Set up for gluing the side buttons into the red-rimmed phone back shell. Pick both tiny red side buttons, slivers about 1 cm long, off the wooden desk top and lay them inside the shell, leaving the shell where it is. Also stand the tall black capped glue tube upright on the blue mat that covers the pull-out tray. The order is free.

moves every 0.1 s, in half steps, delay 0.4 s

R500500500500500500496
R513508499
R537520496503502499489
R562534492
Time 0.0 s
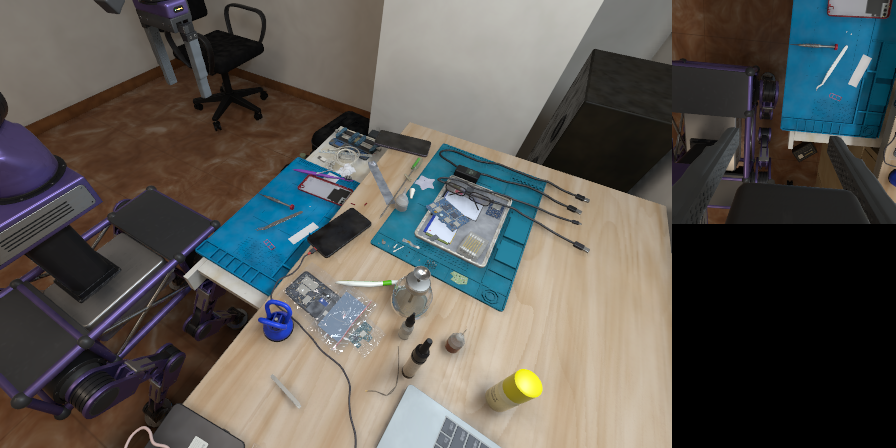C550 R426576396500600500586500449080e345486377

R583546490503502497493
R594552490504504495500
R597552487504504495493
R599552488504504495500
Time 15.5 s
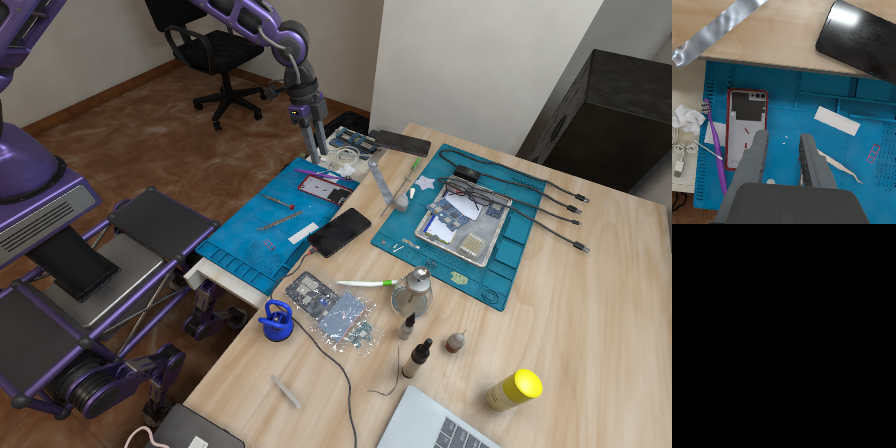C550 R489619399524597489452501412028e395518409

R518490392493496486500
R518492392493498486500
R521490391491498485505
R519490395491496485500
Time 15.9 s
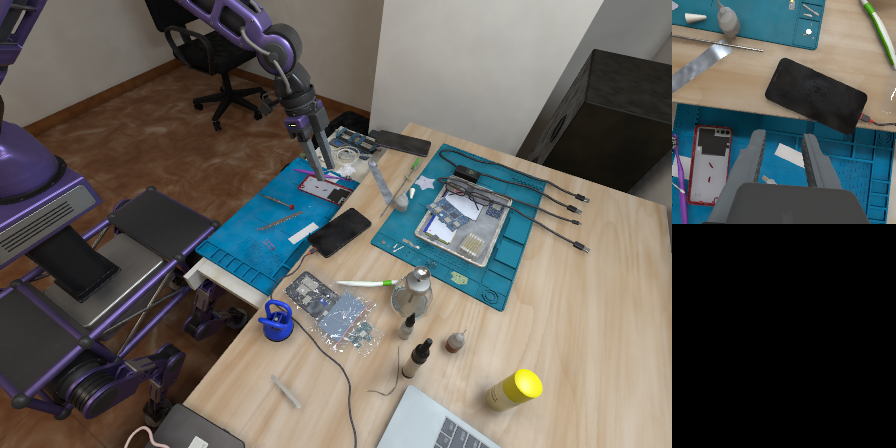C550 R493615377534593484454502411033e395514400

R517490394493496486500
R518490392493498486500
R519492395493498486505
R519492395493496486500
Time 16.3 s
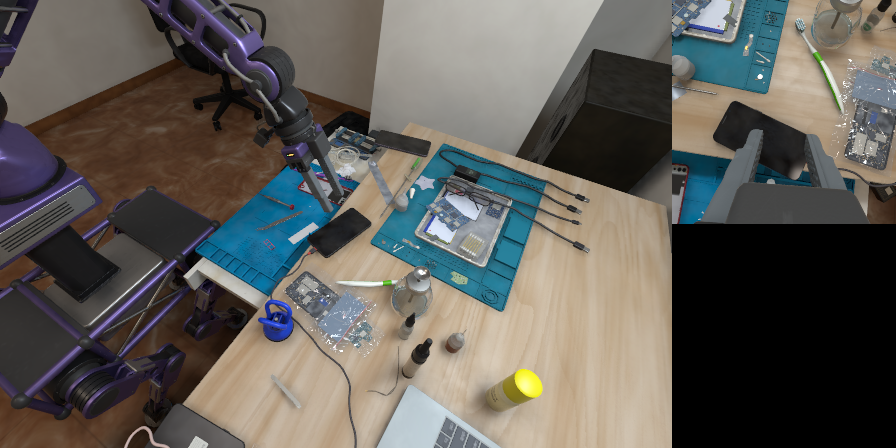C550 R498613354544588480456501410038e397512389

R518490392493496486500
R517488394493498486500
R517490396493498486505
R516490402492496488500
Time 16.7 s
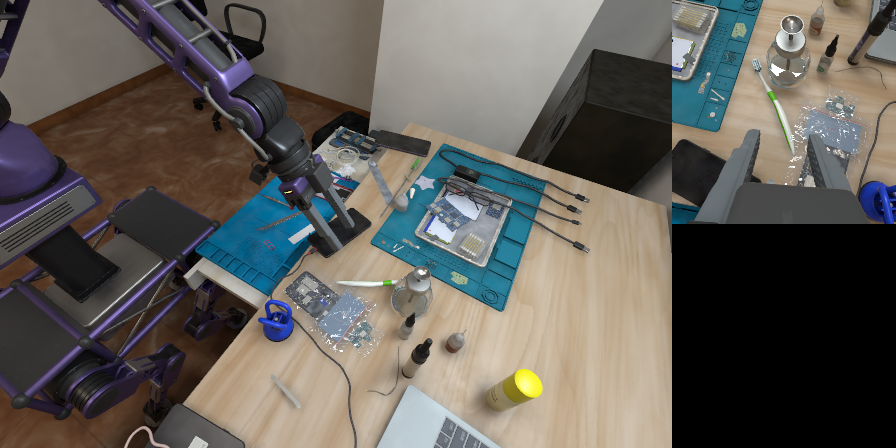C550 R502611330553581477459501409043e399512374

R515490410494496489500
R511494435496498489500
R506496455
R505496478497500497500
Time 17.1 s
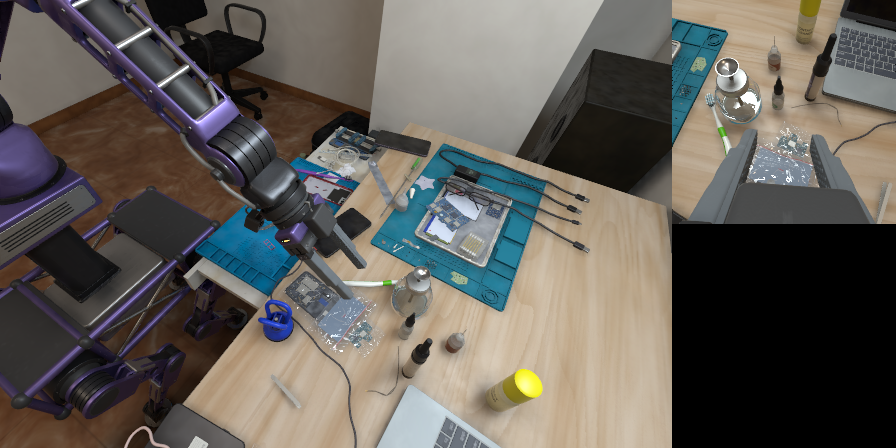C550 R506609307561575474461500408048e399515356

hold
hold
R514516497
R532534492
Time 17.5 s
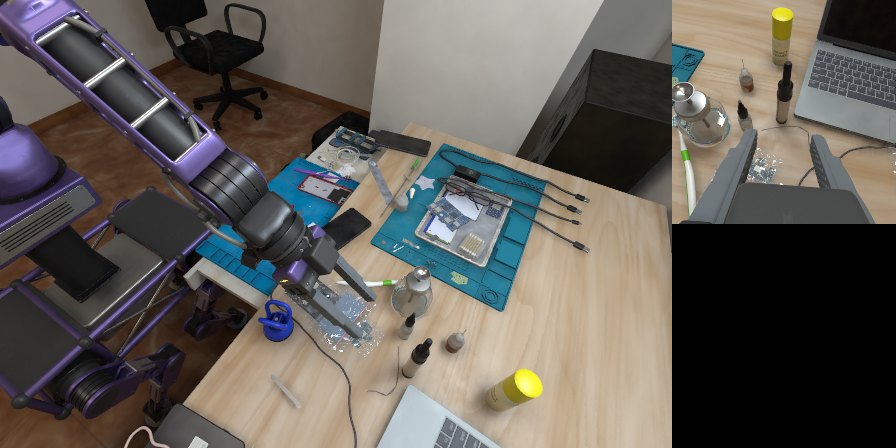C550 R508608297565571473462500408048e398517347

R548552484
R555558478
R560566476
R560566476
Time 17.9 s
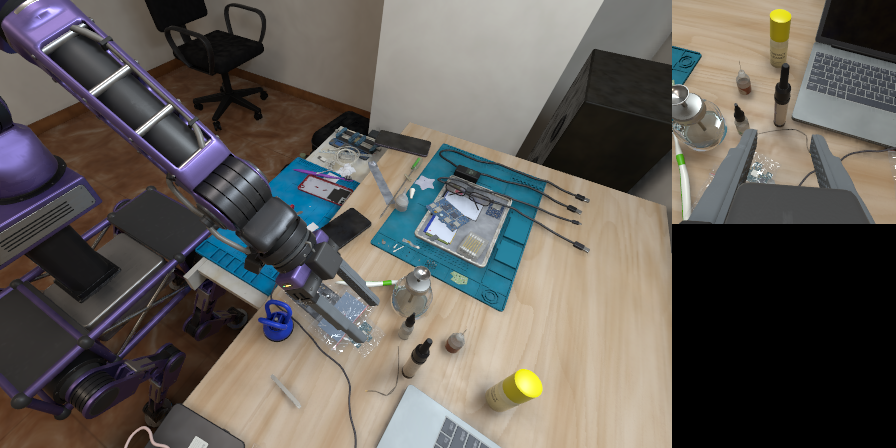C550 R511611296565571473462500408048e402521347

R553556477
R543546481
R532532487
R523524492
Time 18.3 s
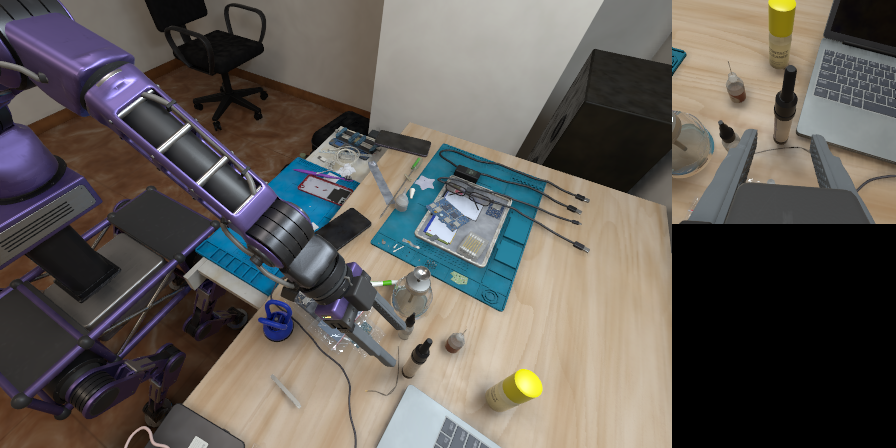C550 R524625291565571473462500408048e412540344

R512512497
hold
hold
hold
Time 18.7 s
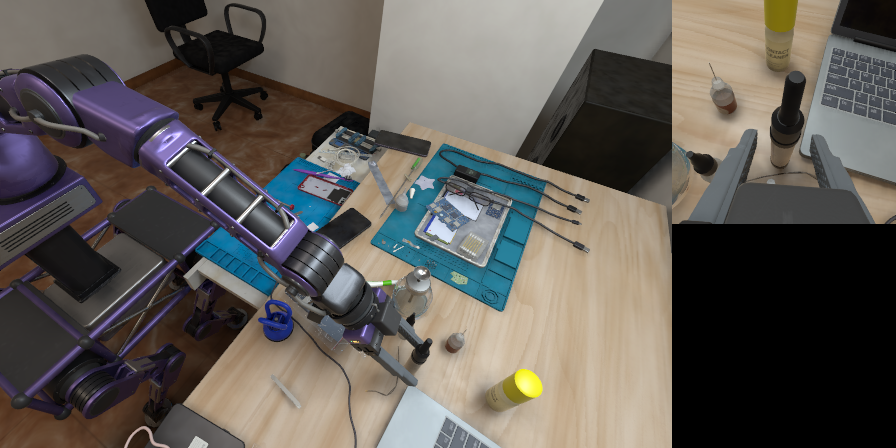C550 R531633288565571473461500408048e417555342

R500500500500500500468
hold
hold
hold
hold
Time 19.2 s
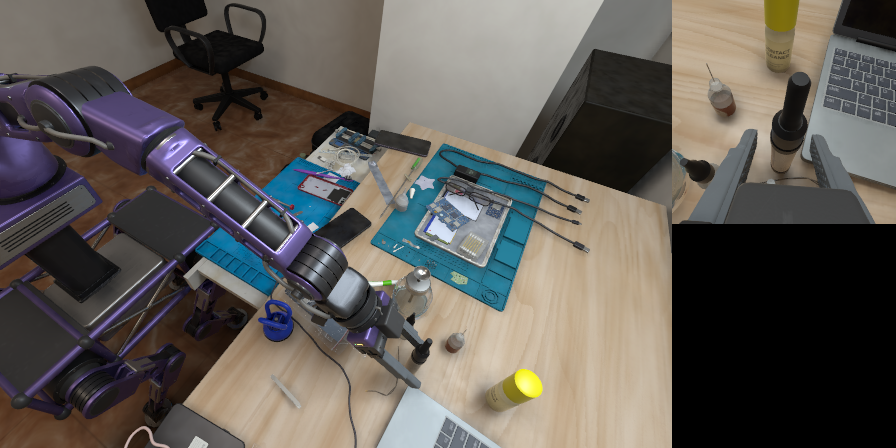C550 R532633288565571473461500408048e417556342

hold
R500500500500500500495
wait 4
R498476499500500500490
R492452503
R469444517
R444456534
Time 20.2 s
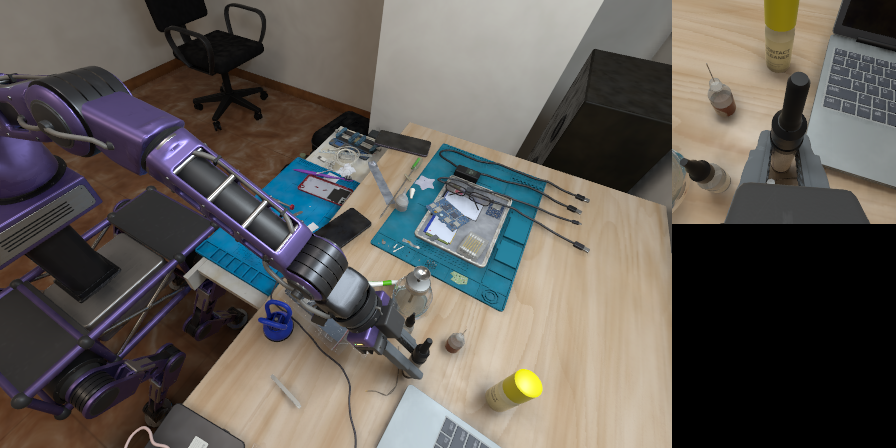C550 R532633288565571473461500408019e417556342

R426472551
R423494563
R434504578
R450504592
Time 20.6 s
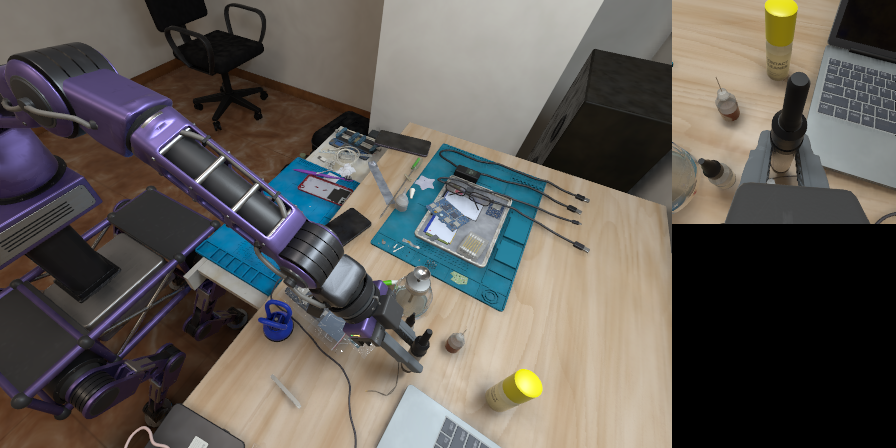C550 R527624290565570472461500408019e412540344

R462504599
R469504602
R473504602
R475504603
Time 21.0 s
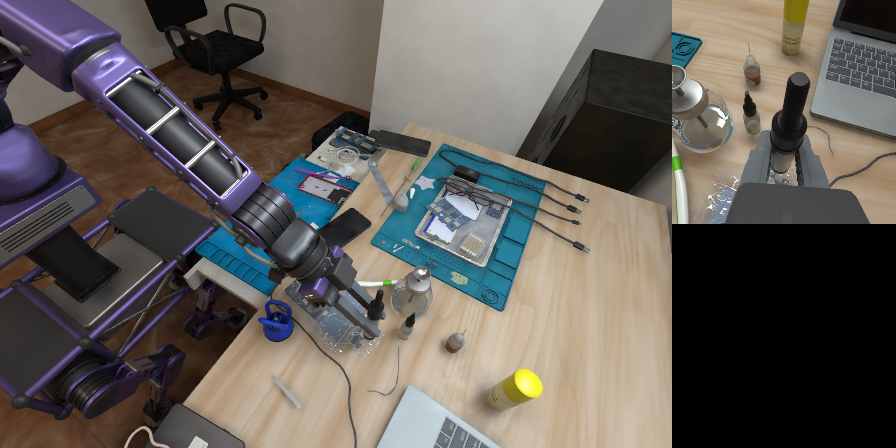C550 R512622306566570473462500408019e405523352

R475502603
R474502604e486482577
R473502602e485486576
R473504602e483492584
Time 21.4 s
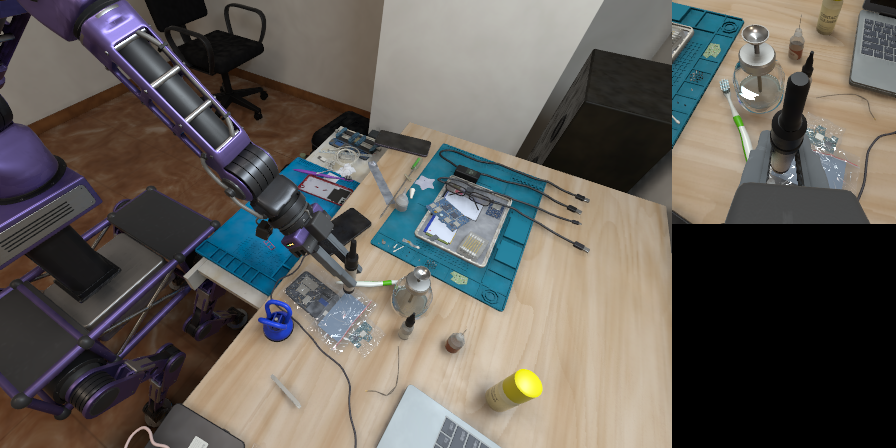C550 R505623328565570473462500408019e403516368

R474504604e479496593
R473502602502500501500e475500598
R473504602e470506600
R473506602e466514603
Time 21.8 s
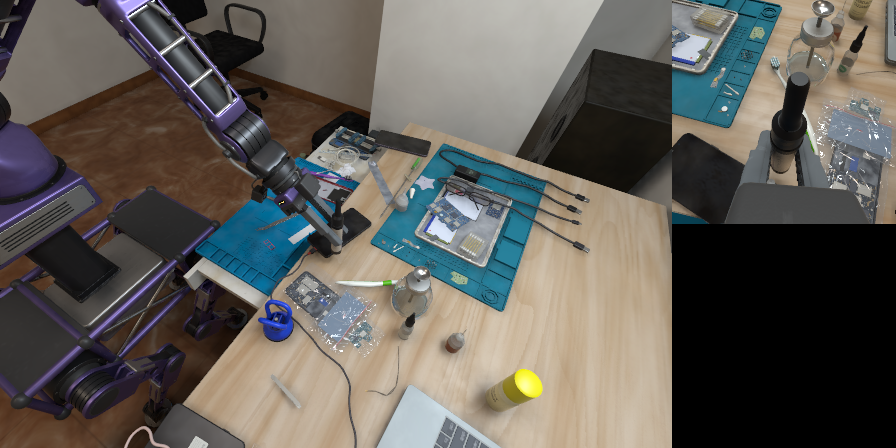C550 R499623350565571473462500408019e399513385

R474518600e468524599
R477534594e476534592
R482560577
R485578561
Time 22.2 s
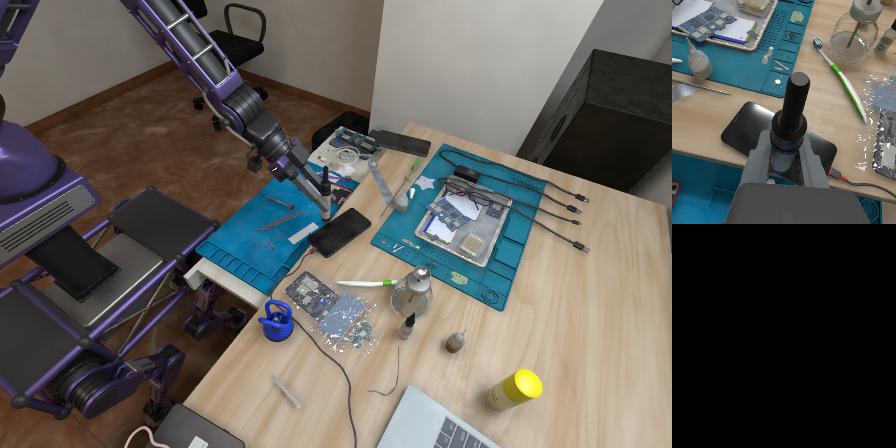C550 R493624372565571473462500408019e393514406

R488592549
R490588537
R493578521
R499558508
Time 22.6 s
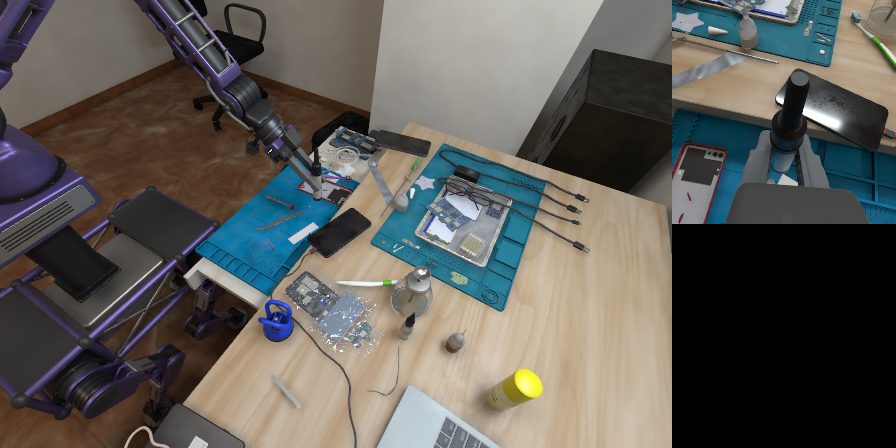C550 R488634390565571473461500408019e391523422

R499542502
R500528500
R500514500
hold
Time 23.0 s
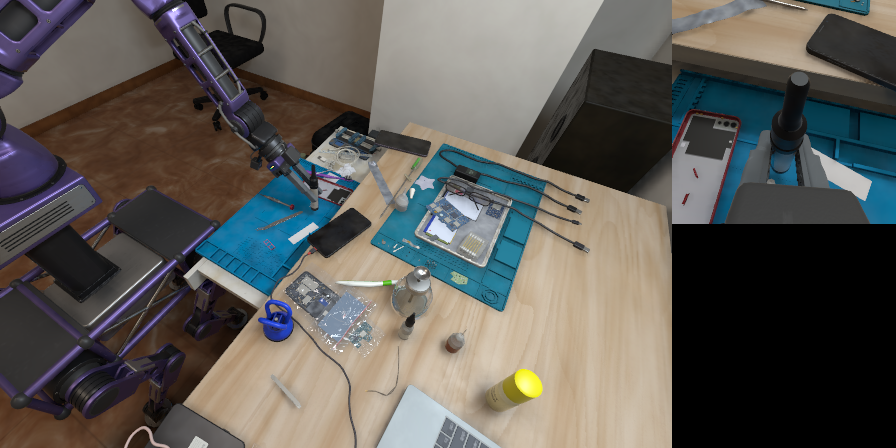C550 R486651397565571473461500408019e398533423

hold
R500504500
R500502500500500500529
hold
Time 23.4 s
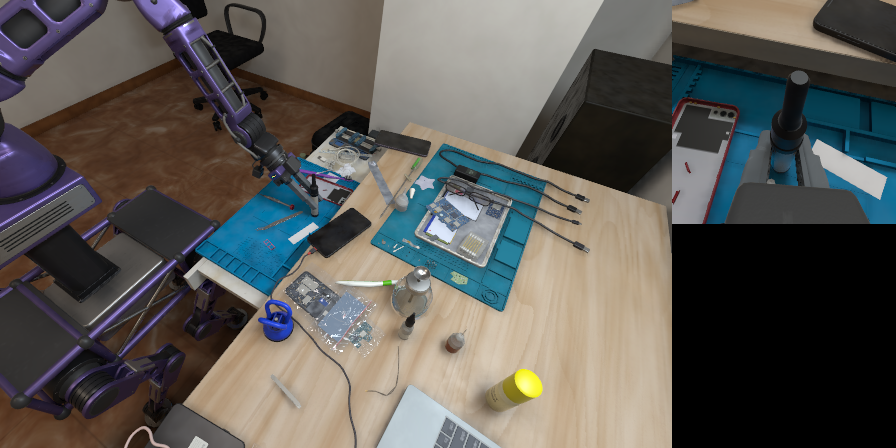C550 R486655397565571473462500408019e400535423

hold
hold
R500494500
R500476500
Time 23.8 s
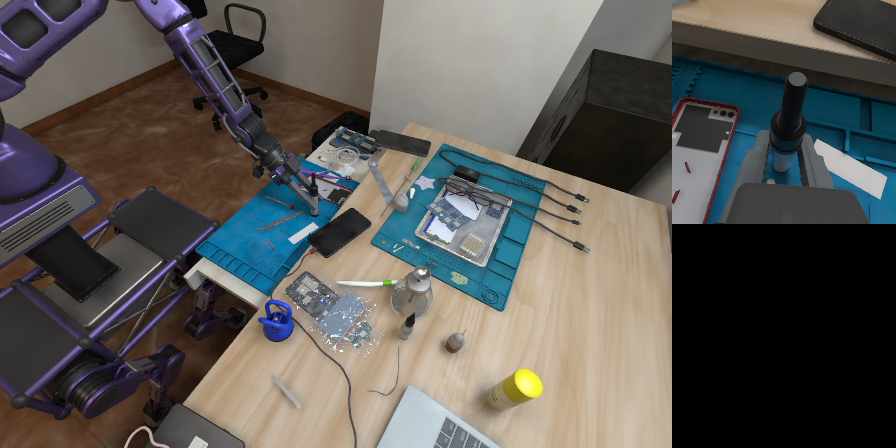C550 R486656397565571473462500408038e400536423

R500454500
R500430500
R500412500
R498404499
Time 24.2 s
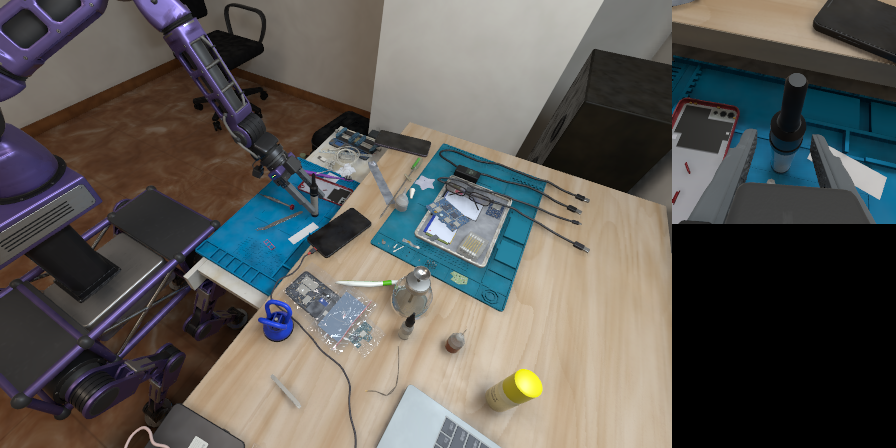C550 R486654397565571473462500408048e399534423

R498404499499500502500
R500408500
R501416503
R500436500e457512538
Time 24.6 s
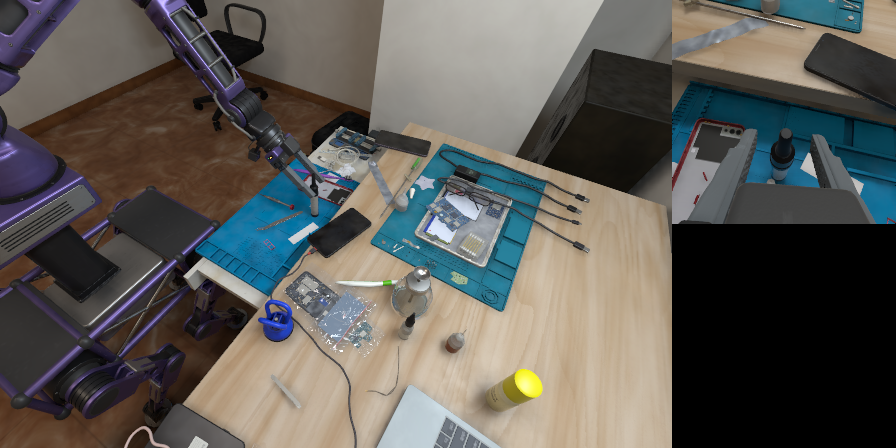C550 R486636397566571473462500408048e388525427

R501460498e476506520
R503480499e490504509
Re497502503
hold
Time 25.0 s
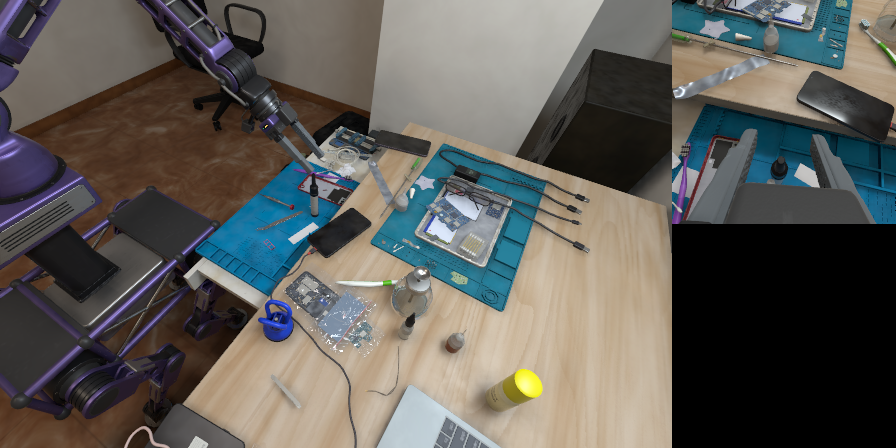C550 R486618397565571473462500408048e374526438

hold
hold
hold
hold
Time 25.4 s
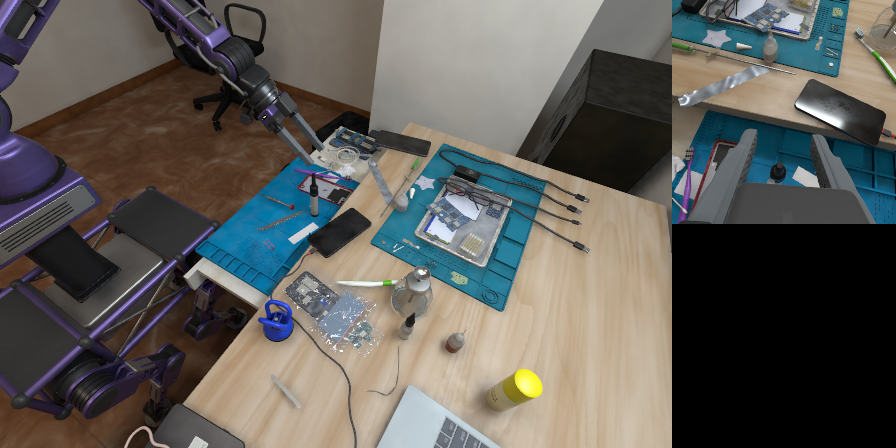C550 R486616397565571473462500408048e373526440

hold
hold
hold
hold
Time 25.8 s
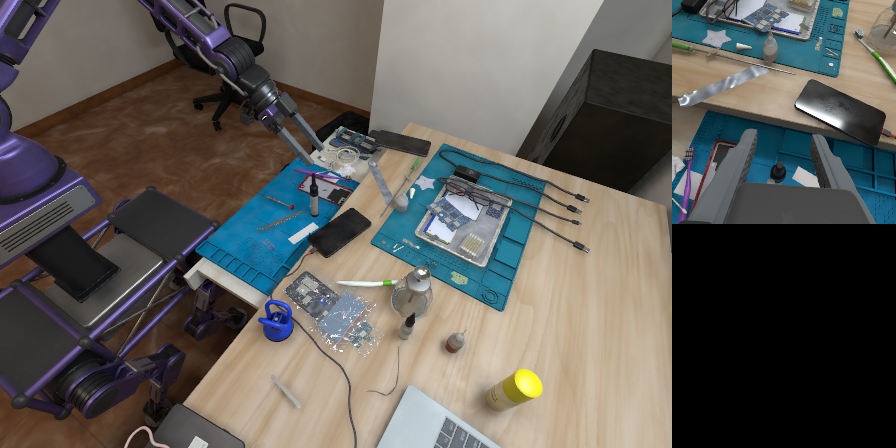C550 R486616397565571473462500408048e373526440

hold
hold
hold
hold
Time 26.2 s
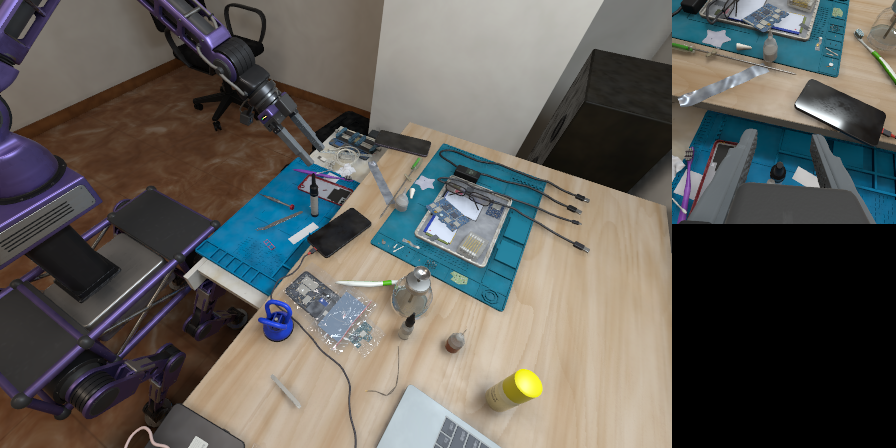C550 R486616397565571473462500408048e373526440

done
